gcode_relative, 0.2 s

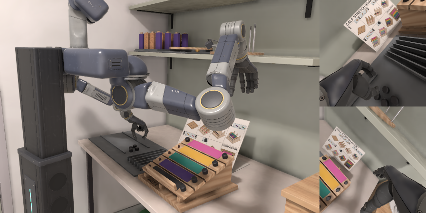R 430 -426 452, 0 0 -100, 100 0 0, 96, tips 15 -12 123, 21 106 124, 4 106 125, -13 107 122, -28 104 102. L 555 220 89, 4 -2 -100, -85 53 -5, 32, tips 15 -23 124, 23 -70 125, 6 -70 126, -10 -40 66, -22 -39 60. Base. Camera -504 -848 604, 74 64 -21, 66 -75 2

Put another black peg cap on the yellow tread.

T2 G91 G1 X2.5 Y33.7 Z-19.7 A1.0 B1.7 C-1.6 S31.9
